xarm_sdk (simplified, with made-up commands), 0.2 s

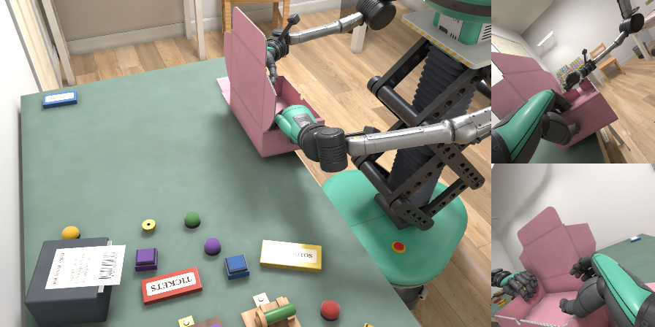R 503 -99 879, 23 94 -23, 91 -13 39, 51, tips 17 13 124, 21 78 126, 4 79 125, -13 79 122, -26 81 109. L 514 117 859, -2 -51 -86, 2 86 -51, 7, tips 15 -37 123, 20 -59 124, 4 -59 124, -13 -60 122, -28 -68 109. Base. Camera 886 799 1482, -26 -69 -68, -93 36 0
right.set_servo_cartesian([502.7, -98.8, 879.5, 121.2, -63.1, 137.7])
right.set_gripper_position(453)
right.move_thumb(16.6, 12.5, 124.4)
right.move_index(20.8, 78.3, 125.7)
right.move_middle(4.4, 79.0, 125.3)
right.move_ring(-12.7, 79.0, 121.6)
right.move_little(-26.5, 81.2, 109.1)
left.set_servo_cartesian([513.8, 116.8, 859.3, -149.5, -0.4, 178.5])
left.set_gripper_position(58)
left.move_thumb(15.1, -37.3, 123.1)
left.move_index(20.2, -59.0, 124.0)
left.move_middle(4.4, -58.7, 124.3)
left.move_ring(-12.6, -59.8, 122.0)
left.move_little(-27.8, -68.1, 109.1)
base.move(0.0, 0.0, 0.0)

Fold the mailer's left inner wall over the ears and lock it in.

right.set_servo_cartesian([502.7, -99.6, 868.8, 121.4, -63.9, 137.6])
right.set_gripper_position(457)
right.move_thumb(10.6, 12.1, 124.4)
right.move_index(20.9, 78.2, 125.6)
right.move_ring(-14.3, 75.1, 121.2)
right.move_little(-24.9, 78.5, 109.2)
left.set_servo_cartesian([514.6, 110.7, 855.1, -151.7, -0.5, 179.0])
left.set_gripper_position(0)
left.move_thumb(20.8, -74.1, 102.3)
left.move_index(19.8, -41.1, 117.0)
left.move_middle(4.2, -51.9, 121.1)
left.move_ring(-12.3, -54.8, 120.1)
left.move_little(-27.6, -64.0, 108.3)
